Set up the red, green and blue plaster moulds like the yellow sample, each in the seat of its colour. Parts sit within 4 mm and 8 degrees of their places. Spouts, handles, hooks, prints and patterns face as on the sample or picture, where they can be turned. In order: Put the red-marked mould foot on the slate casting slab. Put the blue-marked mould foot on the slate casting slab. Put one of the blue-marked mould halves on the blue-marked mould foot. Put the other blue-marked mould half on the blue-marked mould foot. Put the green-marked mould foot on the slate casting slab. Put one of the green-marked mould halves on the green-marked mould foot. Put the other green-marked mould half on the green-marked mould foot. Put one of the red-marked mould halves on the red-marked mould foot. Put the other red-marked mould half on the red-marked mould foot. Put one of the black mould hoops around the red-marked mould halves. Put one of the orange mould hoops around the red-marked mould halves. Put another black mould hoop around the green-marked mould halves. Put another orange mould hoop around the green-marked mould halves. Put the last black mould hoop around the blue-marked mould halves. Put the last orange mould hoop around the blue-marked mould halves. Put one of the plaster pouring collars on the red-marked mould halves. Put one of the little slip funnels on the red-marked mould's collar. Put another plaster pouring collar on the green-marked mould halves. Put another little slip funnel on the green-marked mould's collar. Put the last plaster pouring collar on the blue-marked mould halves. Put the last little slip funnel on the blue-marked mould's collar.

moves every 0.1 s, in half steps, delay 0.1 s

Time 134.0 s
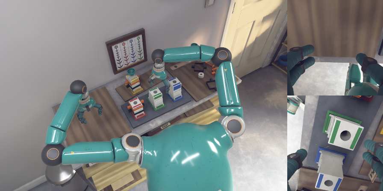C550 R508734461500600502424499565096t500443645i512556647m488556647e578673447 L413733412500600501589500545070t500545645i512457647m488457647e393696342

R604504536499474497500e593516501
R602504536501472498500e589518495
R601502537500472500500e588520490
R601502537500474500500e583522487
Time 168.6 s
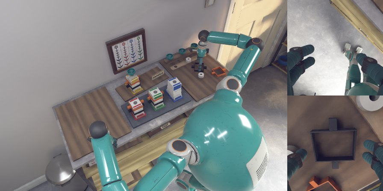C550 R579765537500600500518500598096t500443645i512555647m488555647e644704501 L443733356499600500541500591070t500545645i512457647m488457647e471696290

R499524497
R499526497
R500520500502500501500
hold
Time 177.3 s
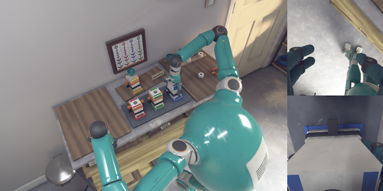C550 R529761478500600501453500589084t500448645i512549647m488549647e593687512 L443733356499600500541500591070t500545645i512457647m488457647e471696290

R501488498
R500492500t500501500
hold
hold
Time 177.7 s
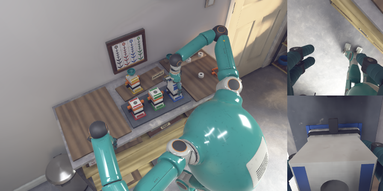C550 R529759477500600501453500589084t500448645i512549647m488549647e593687512 L443733356499600500541500591070t500545645i512457647m488457647e471696290

Rt500501500
Rt500506500i500495500m500495500
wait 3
Rt500513500i500490500m500490500
Rt500523498i500482499m500483499
R500502500t500526497i500480498m500480498
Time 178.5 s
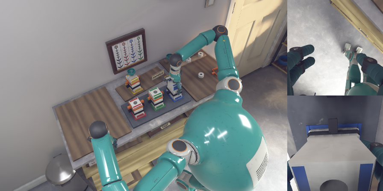C550 R529759477500600501453500589077t500452645i512546647m488546647e593687512 L443733356499600500541500591070t500545645i512457647m488457647e471696290

R500506500t500526496i500479497m500479497
R500510500t500522497i500481498m500482498
R503516499
R503520499m500483498
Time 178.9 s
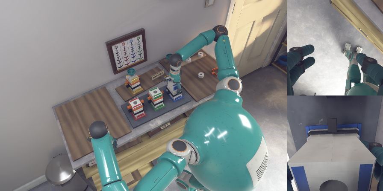C550 R529759478500600501453499589072t500455645i512544646m488544646e593687512 L443733356499600500541500591070t500545645i512457647m488457647e471696290

R502524501
R502526501t500522497i500481498m500481498
hold
R502520501t500524497i500480498m500480498
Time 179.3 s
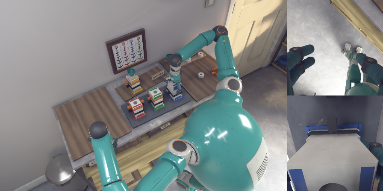C550 R529760477500600500453500588072t500455644i512545646m488544646e593687512 L443733356499600500541500591070t500545645i512457647m488457647e471696290

R502512501
R502508501
hold
hold
Rt500513499i500489499m500490499
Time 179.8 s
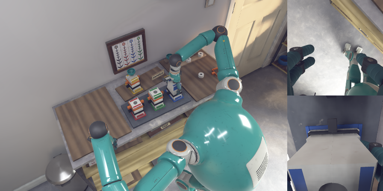C550 R529760477500600500453500588072t500455644i512544646m488544646e593687512 L443733356499600500541500591070t500545645i512457647m488457647e471696290

Rt500499500i500500501m500500501
Rt500498500i500502500m500501500
Rt500498500i500503500m500503500
Rt500497500i500503500m500503500
R502506501t500492501i500507500m500507500
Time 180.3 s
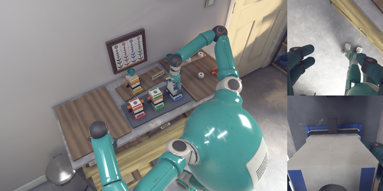C550 R529760477500600500453500589078t500452644i512547647m488547646e593687512 L443733356499600500541500591070t500545645i512457647m488457647e471696290

Rt500489501i500509500m500509500
Rt500490501i500506500m500506500
Rt500497501
hold
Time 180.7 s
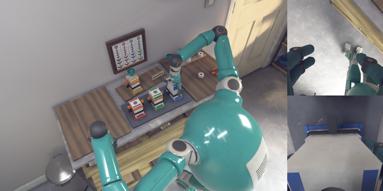C550 R529761478500600500453500589096t500441645i512555647m488555646e593687513 L443733356499600500541500591070t500545645i512457647m488457647e471696290

Rt500503500
hold
R500486500
R500460500e508478490
R500436500e511472487
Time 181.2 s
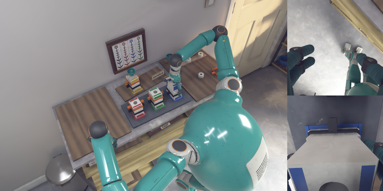C550 R529758478500600501453500588094t500444645i512555647m488555646e593687512 L443733356499600500541500591070t500545645i512457647m488457647e471696290

R500424500
R502430501
R504444501
R516460508
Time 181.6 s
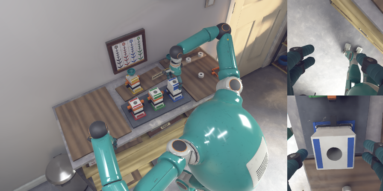C550 R529743478500600501453499588094t500444645i512555647m488555646e596682510 L443733356499600500541500591070t500545645i512457647m488457647e471696290

R534474518501502498500
R555490532
R576500543500504500500
R589510548
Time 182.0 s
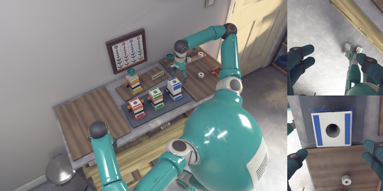C550 R538739483501600501454499589094t500444645i512555647m488555646e604683510 L443733356499600500541500591070t500545645i512457647m488457647e471696290

R593516549500504500500
R594520552501506498500
R594522552
R592524551501504498500
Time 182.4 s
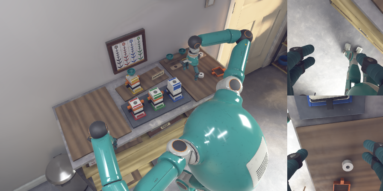C550 R558742494500600501458499591094t500444645i512555647m488555646e628693508 L443733356499600500541500591070t500545645i512457647m488457647e471696290

R593524549500504500500e592562456
R593524549500504500500e584558449
R592526551500504500500e575546442
R592526551501506498500
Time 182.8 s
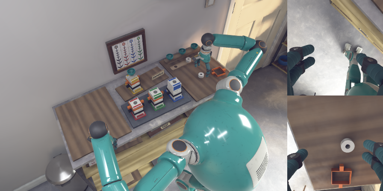C550 R578748504500600500460500592094t500444645i512555647m488555646e648706498 L443733356499600500541500591070t500545645i512457647m488457647e471696290

R593528549501506498500e559520434
R589530548503504499500e552500431
R587534547503504499500
R578536544
